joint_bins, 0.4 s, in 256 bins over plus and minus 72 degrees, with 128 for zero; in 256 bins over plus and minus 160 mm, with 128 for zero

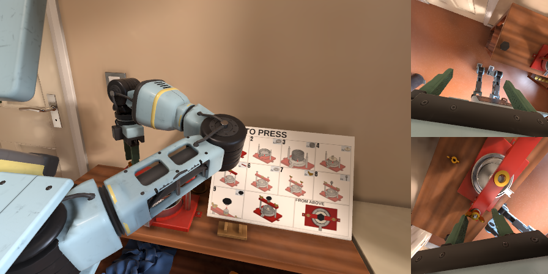R joints 142 48 -83 115 -71 102 -63, 447 -206 173, -1 0 -100, -73 -68 0, 52. L joints 164 40 -79 102 130 -115 75, 388 191 351, 0 0 -100, 0 -100 0, 110. Torso joints 277. Base. Camera -105 -489 484, 93 10 -36, 12 -99 4

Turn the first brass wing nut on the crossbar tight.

129 139 129 133 129 130 102 120 128 128 128 128 128 128 128 255 127 128 128 128
